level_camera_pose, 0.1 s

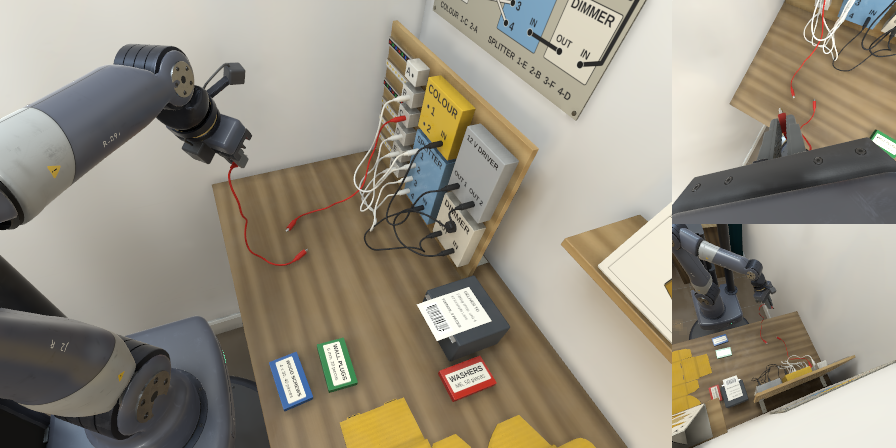R -162 436 521, 21 89 41, 90 0 -44, 10. Base. Camera 719, 2 76 65, 100 -2 0
R460609380521589541590500456010 B500500500

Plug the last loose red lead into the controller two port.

R473609386528588539582499442000
